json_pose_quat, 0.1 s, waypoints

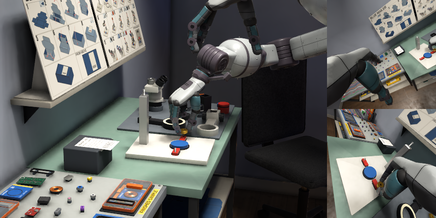R 744 6 60, 0 0 -100, 79 61 0, 9, tips 21 37 153, 23 78 155, 9 55 79. L 567 445 426, 0 0 -100, -100 0 0, 119, tips 22 14 152, 30 -130 154, 6 -130 154. Base. Camera 436 1715 662, 21 -93 -30, -98 -22 1
{"right": {"position": [0.744, 0.006, 0.060], "rotation": [0.002, 0.439, 0.899, 0.002], "gripper": 0.009, "thumb": [0.021, 0.037, 0.153], "index": [0.023, 0.078, 0.155], "middle": [0.009, 0.055, 0.079]}, "left": {"position": [0.567, 0.445, 0.426], "rotation": [0.000, 0.707, -0.708, 0.001], "gripper": 0.119, "thumb": [0.022, 0.014, 0.152], "index": [0.030, -0.130, 0.154], "middle": [0.006, -0.130, 0.154]}, "base": [0.000, 0.000, 0.000]}

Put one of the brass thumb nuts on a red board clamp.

{"right": {"position": [0.744, 0.006, 0.050], "gripper": 0.000, "thumb": [0.021, 0.044, 0.151], "index": [0.024, 0.071, 0.154], "middle": [0.009, 0.054, 0.080]}, "left": {"rotation": [0.000, 0.707, -0.707, 0.000]}, "base": [0.001, 0.000, 0.000]}
